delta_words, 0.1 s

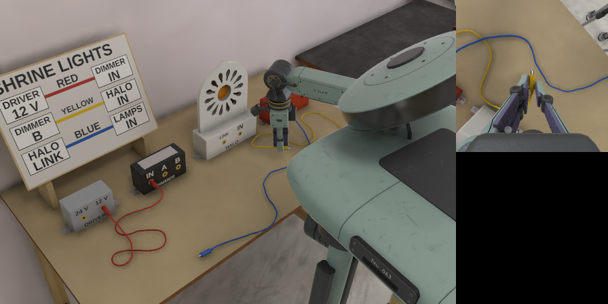R 166 959 1197, 9 100 0, -14 1 -99, 12. Base. Camera 1040, 0 64 77, 100 0 0

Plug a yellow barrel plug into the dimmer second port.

R left 41 near 21 ccw 22 close 12 B500500500
